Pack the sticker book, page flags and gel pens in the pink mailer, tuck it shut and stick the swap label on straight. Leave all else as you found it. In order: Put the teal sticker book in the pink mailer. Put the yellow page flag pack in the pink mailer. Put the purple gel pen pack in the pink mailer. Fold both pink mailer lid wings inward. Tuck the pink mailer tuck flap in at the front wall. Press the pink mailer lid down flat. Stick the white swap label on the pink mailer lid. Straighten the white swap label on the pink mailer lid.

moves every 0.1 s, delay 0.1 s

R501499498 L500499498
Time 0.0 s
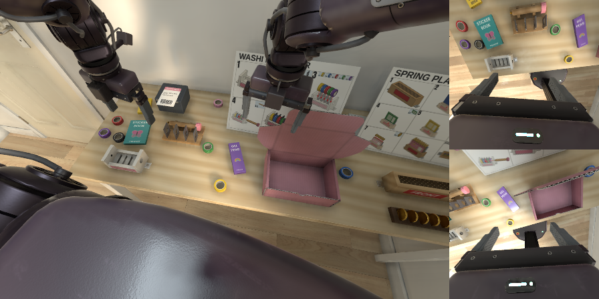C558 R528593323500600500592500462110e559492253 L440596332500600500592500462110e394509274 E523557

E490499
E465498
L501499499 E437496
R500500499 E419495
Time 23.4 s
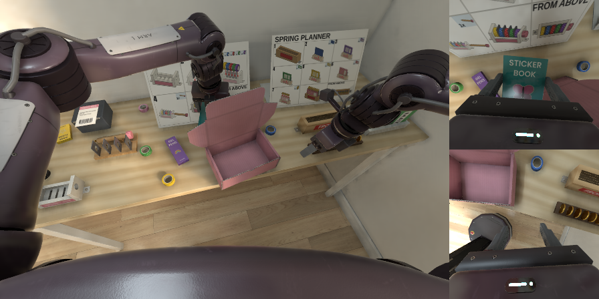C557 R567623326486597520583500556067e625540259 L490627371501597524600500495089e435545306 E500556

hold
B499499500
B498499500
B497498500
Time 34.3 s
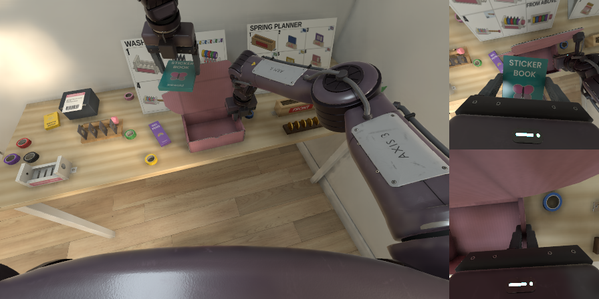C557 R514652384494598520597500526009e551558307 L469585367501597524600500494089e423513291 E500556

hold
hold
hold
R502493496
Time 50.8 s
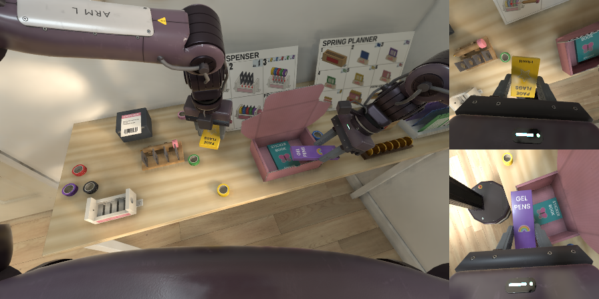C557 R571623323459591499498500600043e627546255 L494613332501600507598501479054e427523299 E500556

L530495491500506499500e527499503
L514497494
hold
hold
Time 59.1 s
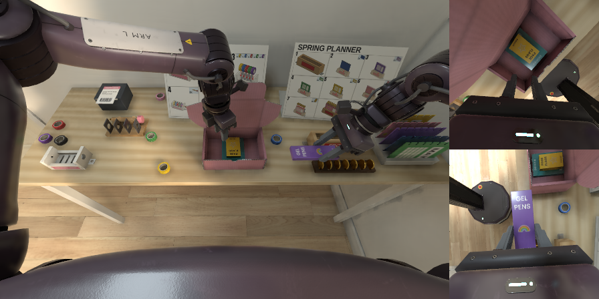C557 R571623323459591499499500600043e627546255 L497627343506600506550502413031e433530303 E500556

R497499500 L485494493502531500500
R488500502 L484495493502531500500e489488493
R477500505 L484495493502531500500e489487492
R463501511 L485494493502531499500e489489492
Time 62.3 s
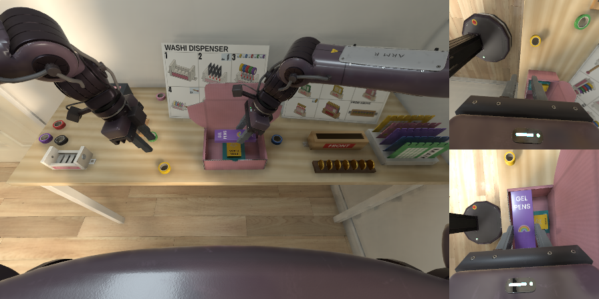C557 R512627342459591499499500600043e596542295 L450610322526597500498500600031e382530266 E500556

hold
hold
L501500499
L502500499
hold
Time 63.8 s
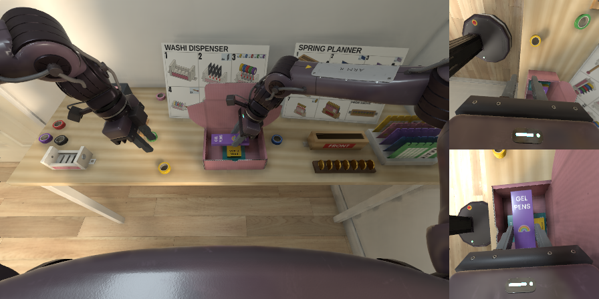C557 R509643348460591499498501600043e588550301 L450611322526597500498500600031e382530267 E500556

R502519498
R501514498
R501512499500500500516
R501508500
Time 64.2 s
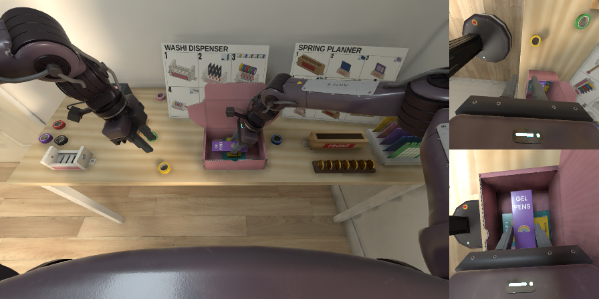C557 R508653349459591499498500600043e586556302 L450610322526597500498500600031e382530267 E500556

hold
R501500499
hold
hold
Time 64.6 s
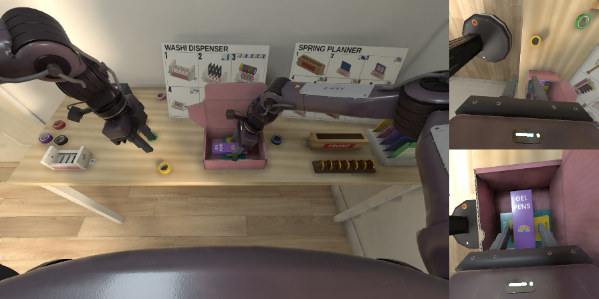C557 R509655349459591499498500600059e586557302 L450611322526597500498500600031e382530267 E500556

hold
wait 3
R500487499e499492500 L506498509
R501473498e504484500 L512497521
R502458494e511477496 L518495534
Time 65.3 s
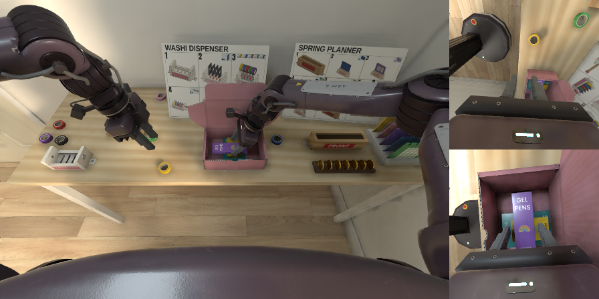C557 R509651349459591499498500600059e586556302 L452610325526597500498500600031e384530268 E500556

R505447490500500500470e513473492 L524494545
R518445492500500499500e517470488 L527493551
R532450495500500497500 L528493552
R544456499500499496500 L527493551
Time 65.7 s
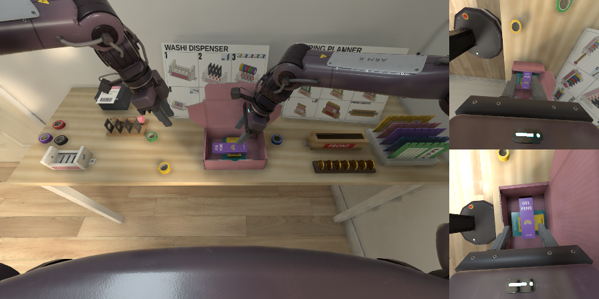C557 R514629346461592500499499600057e593544297 L461608345526597499498501600031e398525283 E500556

R551462503499499496500 L525494548
R552466509499500495500 L520495538
R550467516500500494500 L513496526
R540472529500500494500e483480505 L505498512
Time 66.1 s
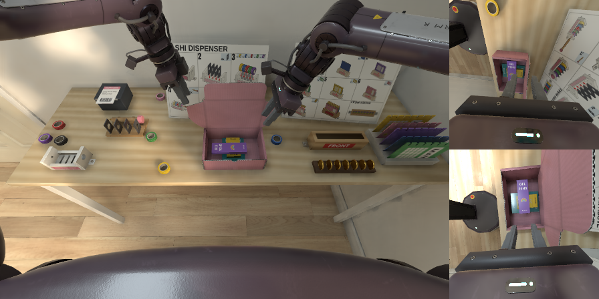C557 R535613349467594500498500600029e601534289 L471606365526597499498501600031e417525296 E500556

R529480540499500494500
R515488539500500495500
R504495530
R501499515
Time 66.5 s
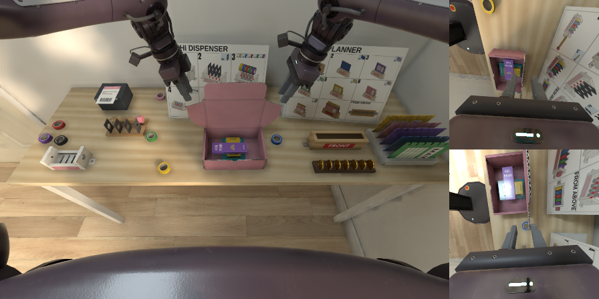C557 R546605365473596500498500600029e592528293 L472606367526597500498501600031e421525297 E500556

R501500503
L501498498
hold
R499501499 L500501499
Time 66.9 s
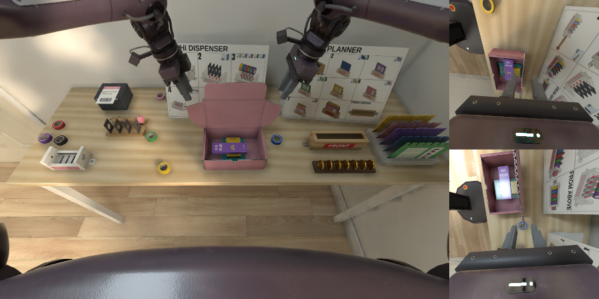C557 R546605368474596500498500600029e588528295 L472605367526597500498500600031e421525297 E500556

R496510499 L502511499
R494520499499500499500 L504521499
R493525499 L506524498
R493524499 L506523498
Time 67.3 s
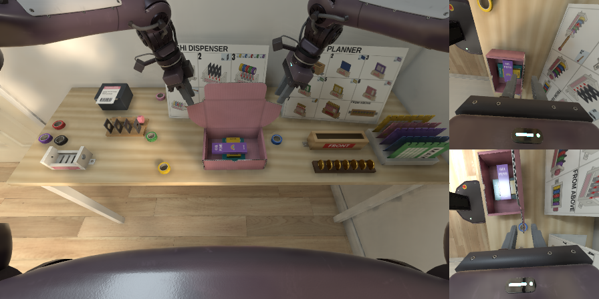C557 R545611368474597499498501600029e587530296 L474612367526597500498501600031e421527298 E500556

R494520497 L506521498
R495516497501500500470 L505517498500500500470
R497509498 L503509498
R499503498 L500502498
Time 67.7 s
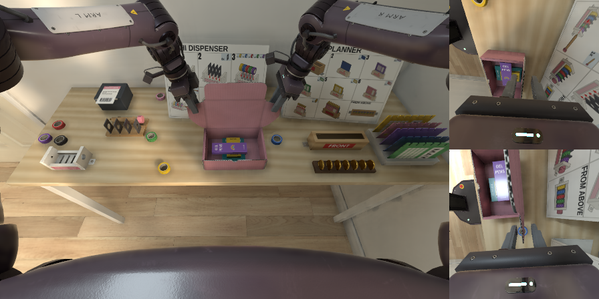C557 R542620368474597499498500600029e587535298 L476620367526597500498501600031e422532300 E500556

hold
hold
hold
hold
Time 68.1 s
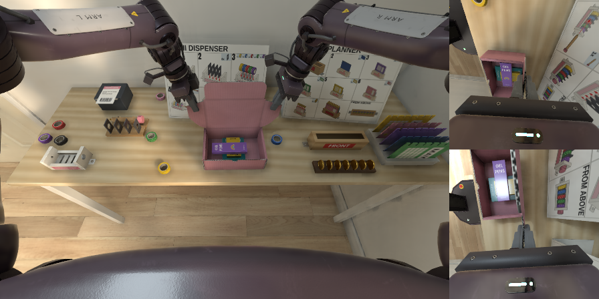C557 R542620368474597499498500600002e587536298 L476620367526597500498501600003e423533301 E500556

hold
R500499498500501500500
R500499497500505500500 L500499497500496500500
R500499496500509500500 L500499496500490500500
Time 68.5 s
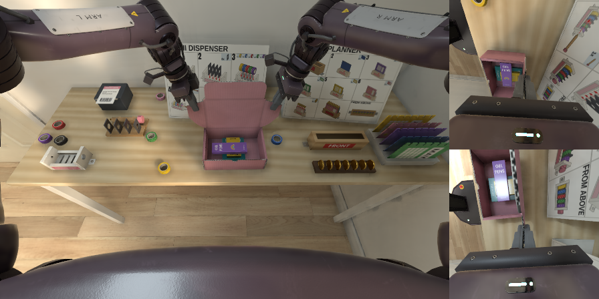C557 R542620368474597499500501600002e587536298 L476620367526597500497501600002e423533300 E500556

R499499494501515500500 L500499494500485500500
R499499493501519500500e512501494 L501500492500481500500
R498499492501521500500e512502494 L502500491501479500500
R498499492502522500500 L502500491501479500500
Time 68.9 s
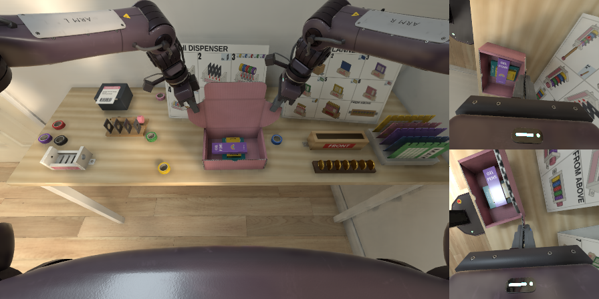C557 R542621366475597506524500597002e593536296 L477620365525597507473500596002e417534299 E500556

R497499491502522500500 L502500492501478500500
R497499491502521500500 L503500491502478500500
R497500491503521500500 L503500491502479500500
R496500491503522500500 L503501491502479500500
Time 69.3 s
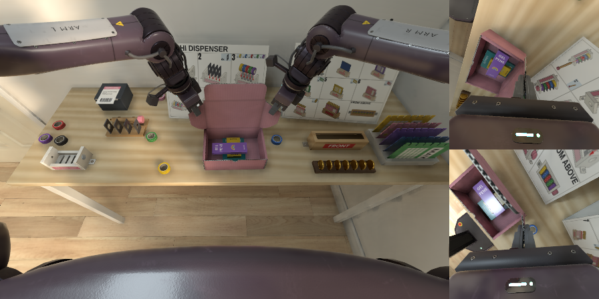C557 R541621362479596517555497584002e599539292 L477621361521596518443497582002e412535297 E500556

R496501491504521501500 L504501491503479499500
R495501491504521501500 L504502490504479499500
R495501491505521502500e501502499 L504502490504479499500e503501502
R495502491505521502500 L505502490505479498500e505502503
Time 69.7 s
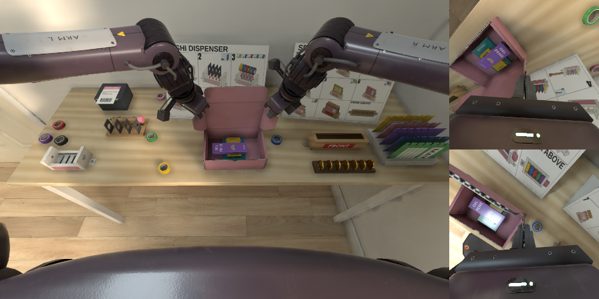C557 R539621359485594530579494561002e604541290 L479621358515594530419494559002e409537297 E500556

R495502491505520502500 L505503490505479497500e506504504
R495503491506520503500 L505503491505480497500
R495503491506520504500 L505504491506481496500
R495503491507520504500 L505504491507481495500
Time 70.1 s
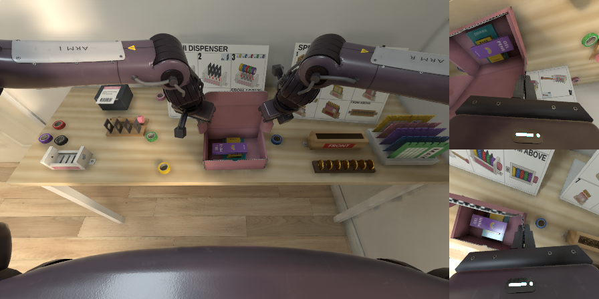C557 R537622356491590542594494533002e605542289 L481622355507590542405493530002e411538298 E500556

R495504490508519504500 L505505490508481495500
R495506490509517505500 L504507489509483495500
R496509488513512504500e498508503 L503510487513488495500
R498511487515507503500e502510500 L502512486516492496500
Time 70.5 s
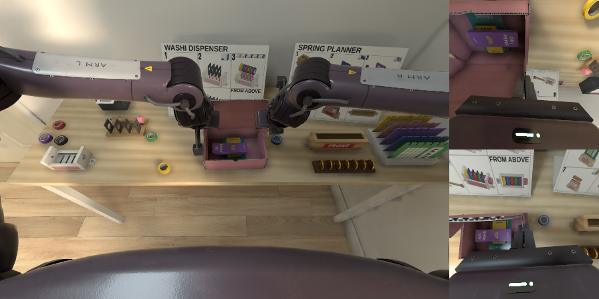C557 R535625352498582557600499505002e604545290 L483624351500582557400498503002e415540300 E500556

R499510488513503502500e504510498 L501511487513496498500
R500507491509501500500 L500508490509500499500
R500504495504500500500 L500505494504501499500
hold
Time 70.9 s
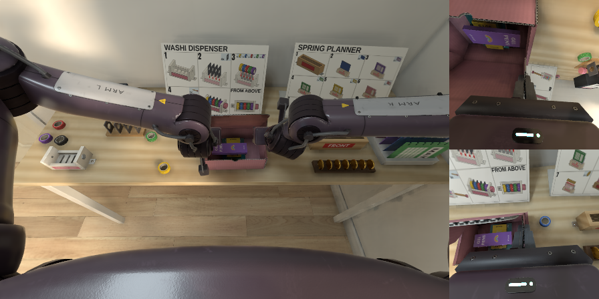C557 R535628348499569572600500501002e606549289 L484628347499569572400500498002e418544302 E500556

L500502497499500499500
hold
hold
L500499499500500500500
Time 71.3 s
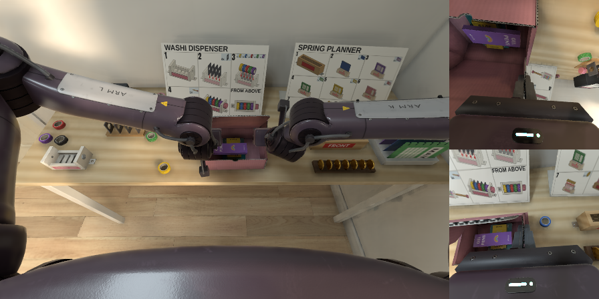C557 R535628348499569573600501501002e606550289 L484628347498569573400500497002e419544303 E500556

hold
hold
hold
L500500499500500500518
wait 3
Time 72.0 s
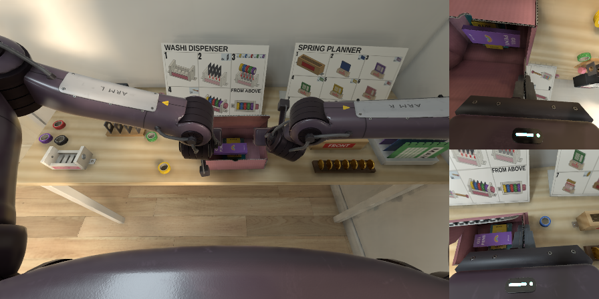C557 R535628348499569572600501501002e606549289 L484628347498569572400500497002e420544303 E500556

hold
L499499499
L499498498
L499493491500500499500
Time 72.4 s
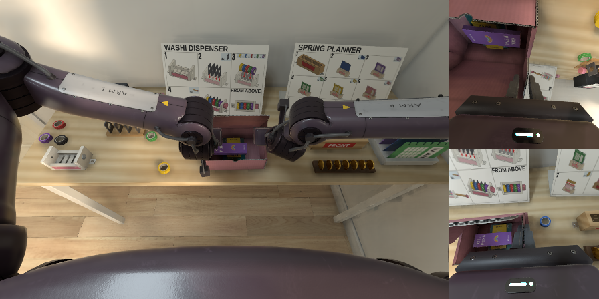C557 R535628348499569572600501501002e606549289 L484628347498569572400500497020e420544303 E500556

L499487483499500499516e497489497
L491486484500500492500e475485487
L481488488500500482500e441489469
L476491492500500476500
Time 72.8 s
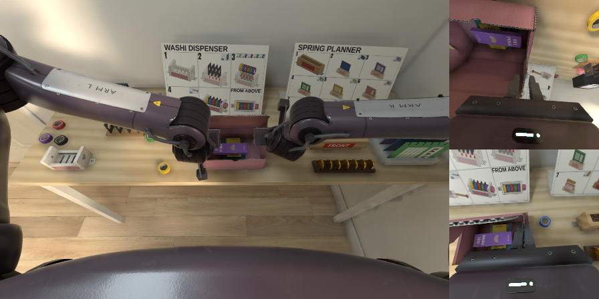C557 R534628348498569572600501501002e606549289 L482624342502569572400506498020e415540300 E500556

R499501499500501499500 L478492497500500475500
L481493500500500475500
L489493501494501474500
L497494501486503474500
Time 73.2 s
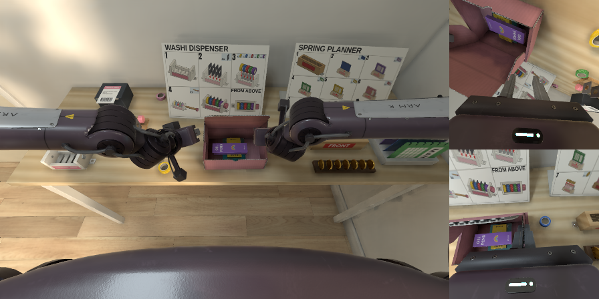C557 R535628348499569572600500501002e607550289 L474621340526565571409541497036e385545277 E500556

L502495501481505475500
L504496499478506476500
L505496498477506476500
L505494499478506475500
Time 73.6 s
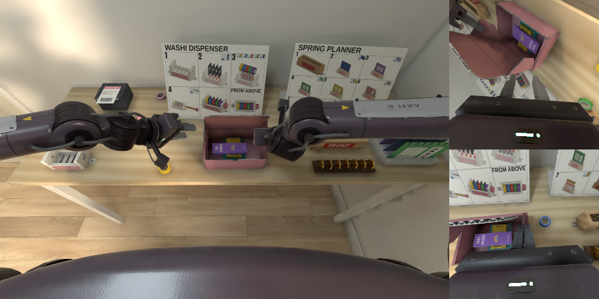C557 R535628348499569572600500501002e606550289 L473619341555566551430570486036e376549264 E500556

L505493499478506475500
L506492498478506476500
L507491498478506476500
L506491499478506476500
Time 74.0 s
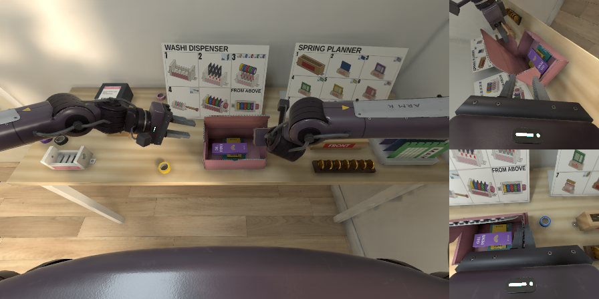C557 R535628348499569572600500501002e607550289 L475616341582552524457583464036e377552264 E500556

L505490500478506476500
L506490500478506476500
L506489500478506476500
L505489500478505476500
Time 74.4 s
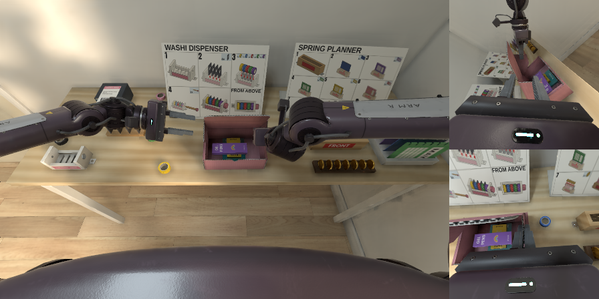C557 R535628348499569572600500501002e607550289 L478612341597523503483577438036e380560270 E500556

L505490500480505478500
L507491500483504480500
L515492499489502488500
L523494499496501496500
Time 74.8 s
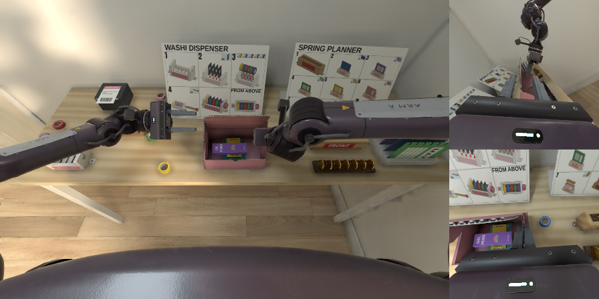C557 R535628348499569572600500501002e607550289 L480608341599489493500557418036e385576273 E500556

L527493498500500499500
R500500499499500500518 L525496497500500500464
L515497498
R500501499
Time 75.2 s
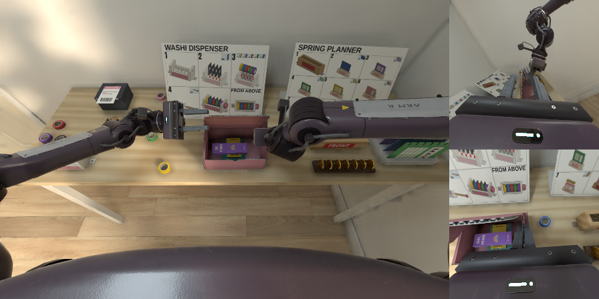C557 R535628348499569572600500501002e606550289 L490606341599485492502554416036e388579276 E500556

hold
hold
hold
hold
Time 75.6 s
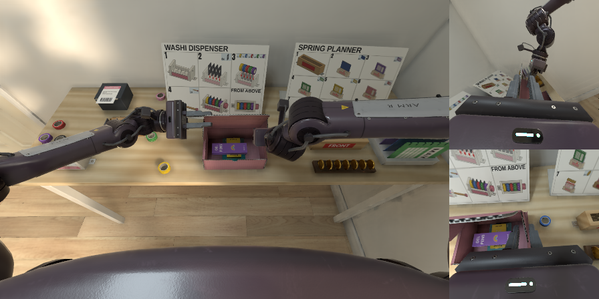C557 R535629348499570572600500501020e606550289 L491605341599485492502554416013e389579276 E500556

hold
R500498498
R501491491
R503483484501500501500
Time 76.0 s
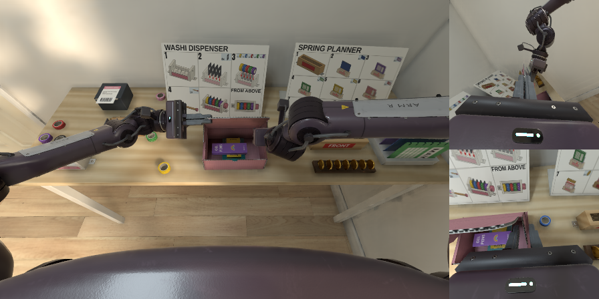C557 R535628347499570572600500501020e606550289 L491605341599485492501554416002e389579276 E500556

R512483486500500508500e527492472
R522488491499500516500e547498444
R526490494499500520500e548507431 L501501499500499500500
R525491497500500520500e537516432
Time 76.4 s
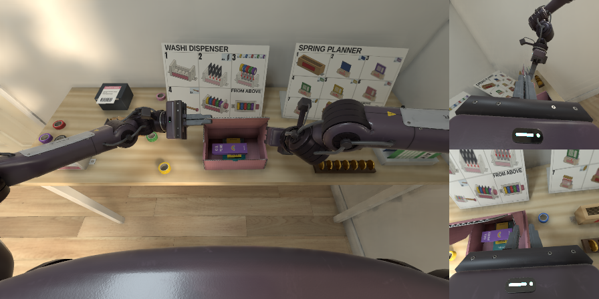C557 R542622342488569571599516500020e618548276 L491605341599485492502555416002e389579276 E500556

R520493500501499516500e523515445
R510497500501499508500e509506473
Le502498504
R499500500
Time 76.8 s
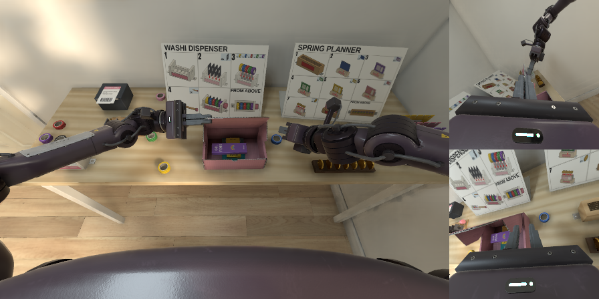C557 R548620342475565572594534501020e629552254 L491605341599485493502555416002e388579277 E500556

hold
hold
R498498499499496496538 L499504495506500500500
R495496498498491491500 L499508491514500500500
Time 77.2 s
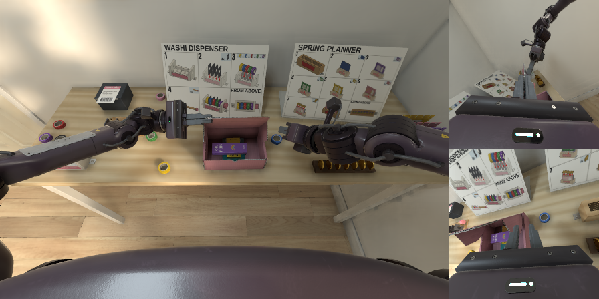C557 R548620342475566571594533502020e629552254 L491605341599486493502556417002e388578277 E500556

R492493499497485486500 L500512486521500500500
R491492499497481482500 L500515484526500501500
R490492499497479481500 L500517485529500501500
R490492498496477482500 L499517487530500501500
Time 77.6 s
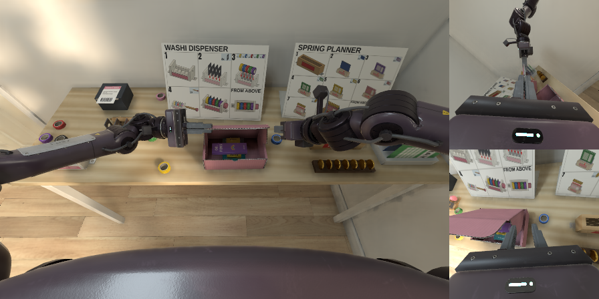C557 R544617342475574562596512525039e627549260 L491610335599490488502580440002e388575278 E500556

R490492498496477483500 L500516488531500501500
R489491497496476484500e486480521 L500516489531500501500
R488490497496475486500 L500516491531501501500
R490491497496475486500 L500515494531501501500
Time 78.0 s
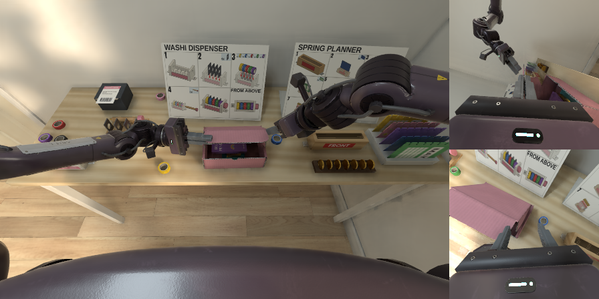C557 R540613341475584548581491558058e621541269 L491618330599497485501598482002e388572279 E500556

R490493497497474487500 L500515496530500500500
R489493497497474489500 L500514498530500500500
R489494496496474490500 L500513500530500501500e508491511
R489494496496473491500 L500513501530500501500e508493510
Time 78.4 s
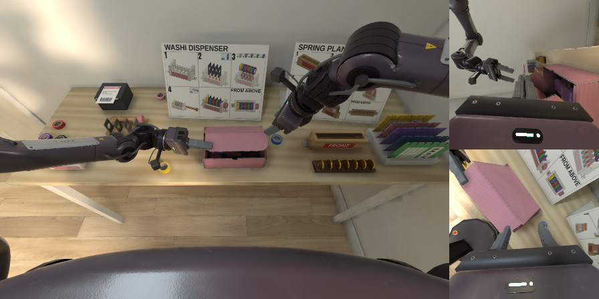C557 R535610340475591533549483586058e615535276 L491625329599504486500596527002e390569282 E500556

R489495496496472492500 L500512502530500501500e505498505
R487496496497474492500 L500511503529500501500e504501503
R478497496499481491500 L500509503524500501500e502503501
R468499495501489489500 L500507501518500500500
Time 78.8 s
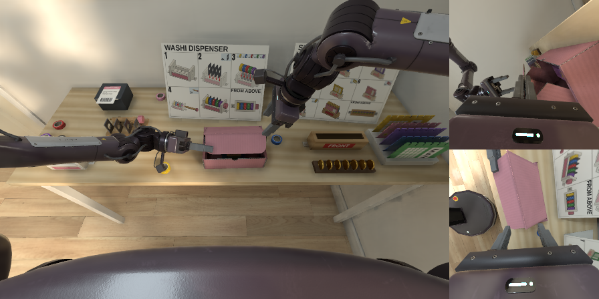C557 R530609339477596518509484598058e607530283 L491630331599511489499576565002e392567285 E500556

R460504493503495487500e446482529 L500503500510500500500
R457509493504499487500
R464509494504501489500 L500499499
R474507494503501493500
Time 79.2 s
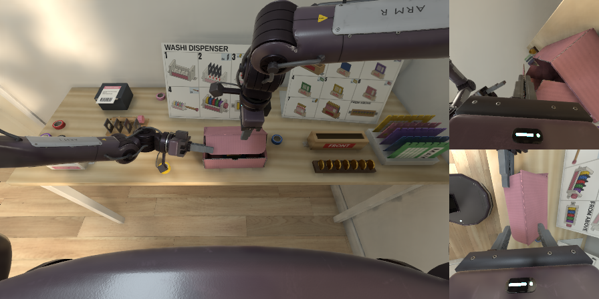C557 R512611336494598521498479598058e586523294 L492631331599513491498567574002e393567285 E500556

R487503496502500497500
R498501498
R502500499500500500500
hold
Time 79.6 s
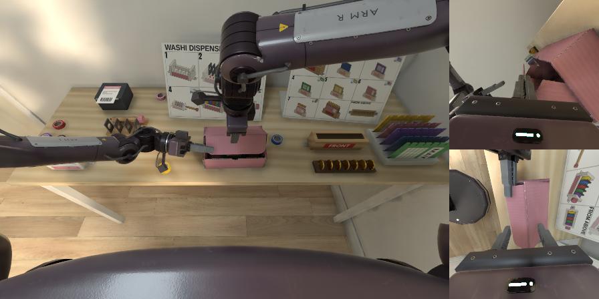C557 R507613336499597523498477597058e575522298 L492632331599513491498567574002e393567285 E500556

hold
hold
R501499499
R502499499
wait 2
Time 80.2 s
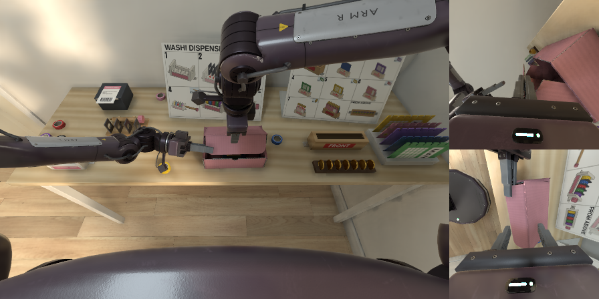C557 R507613336499597523498477597058e575522298 L492632331599513491498567574002e393567285 E500556

hold
R501507502
R501515505
R500521506
R501522506
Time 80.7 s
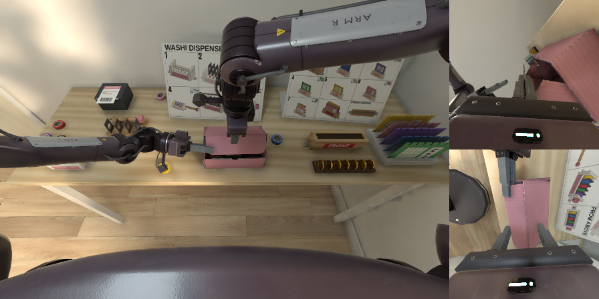C557 R507616337499597522498478597058e574524299 L491632331599513491498567574002e392567285 E500556

R501519505499499500500e494509505
R501516503497500500500
R500513503497500500500
R501512503497500500500 L500499499501500500512
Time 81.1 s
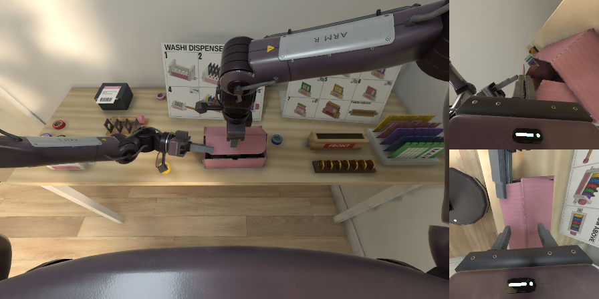C557 R507625339500598520498480598058e572528301 L492632331599513491498567574002e392567285 E500556

R501507501
L501499499
hold
hold
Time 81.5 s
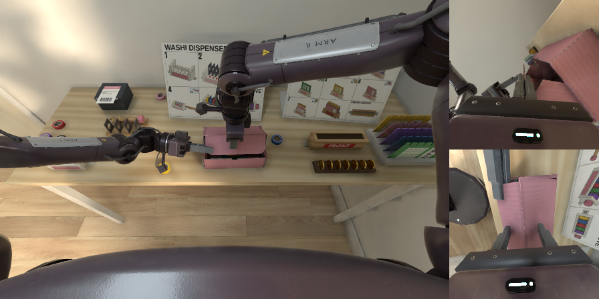C557 R507628341500599517498483598058e571530302 L491632331599513491498567574002e392567285 E500556

L501499498500501500500
L499499499
L489498501
L478497503500499501486
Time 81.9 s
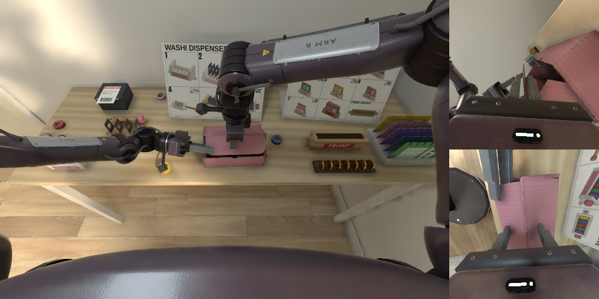C557 R507628341500599517497483598058e571530303 L491631331599512490499567574014e393567285 E500556

L475496510497497504500
L479494518493495508500
L492495528487492514500e500485502
L505497535483489518500
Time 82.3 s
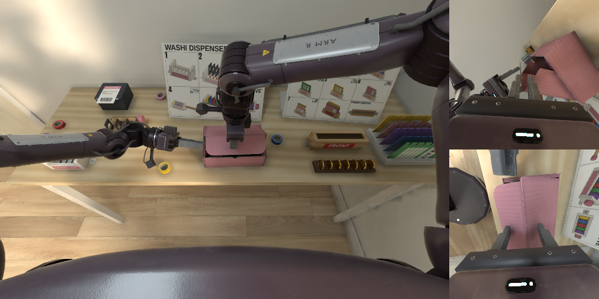C557 R507628341500599517497483598058e571530303 L481630336598518493492571570014e389563282 E500556

L511497537481488521500
L511497538481487521500
L511497538481487521500
L510497537481487521500
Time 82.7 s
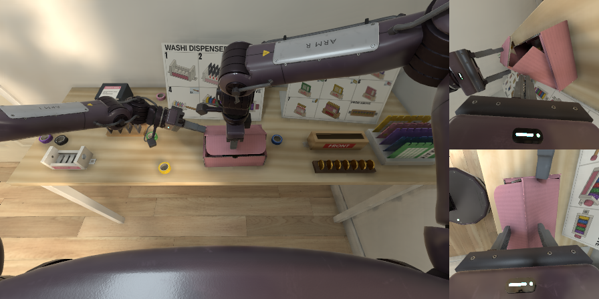C557 R507629341500599517497483598058e571531303 L484629353589545501459580544000e394554288 E500556

L510497536482488522500
L509498534482488521500
L511502529482488520500
L514508523484489518500
